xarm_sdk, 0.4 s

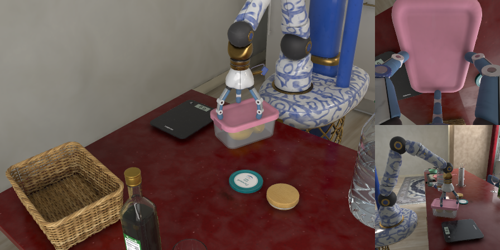R 464 43 103, 1 1 -100, 78 63 1, 121, tips 0 -70 146, 58 34 146, -59 35 147. Camera 1421 749 786, -61 -60 -53, -68 73 -5
arm.set_servo_cartesian([463.7, 42.5, 103.0, 179.4, 0.0, 128.7])
arm.set_gripper_position(726)
arm.move_thumb(0.0, -70.2, 146.2)
arm.move_index(58.4, 34.0, 146.4)
arm.move_middle(-58.8, 34.5, 146.6)

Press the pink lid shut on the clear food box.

arm.set_servo_cartesian([463.1, 42.7, 119.7, 179.8, 0.1, 128.8])
arm.set_gripper_position(850)
arm.move_thumb(0.0, -78.9, 147.0)
arm.move_index(74.3, 42.1, 144.9)
arm.move_middle(-73.0, 41.2, 145.0)
